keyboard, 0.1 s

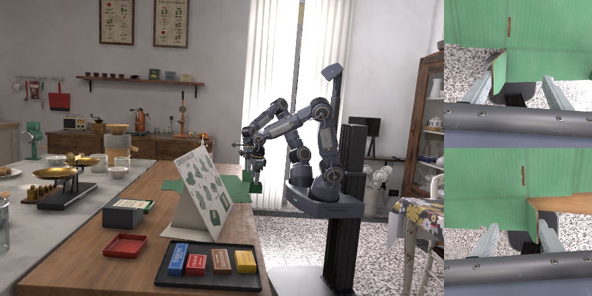R 172 388 1802, 2 98 -21, -9 21 97, 59. L 191 388 1596, -2 98 21, -9 -21 97, 75. Base. Camera 463, 1 15 99, 100 -6 0

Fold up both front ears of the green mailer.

R> d1 f1 s5 k3 x19 L> a1 f1 w5 i3 x35
